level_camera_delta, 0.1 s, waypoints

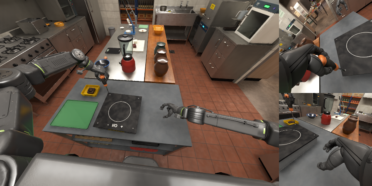R 153 549 273, -52 85 -5, -11 -1 99, 44, tips 13 11 105, 20 68 105, 6 68 105, -8 34 55, -18 33 50. L -255 459 483, -2 100 -1, -97 -2 -22, 25, tips 13 -19 104, 21 -56 106, 5 -58 105, -9 -36 47, -18 -35 43. Base. Head 6 52. Camera 722, 0 78 62, 100 0 0

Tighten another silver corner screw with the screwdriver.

R500500500500500500501t499500500i500500500r500500499l500500500 L500496499501432499485t502481495i498509498m499510497r500500500l501501501 B500499500
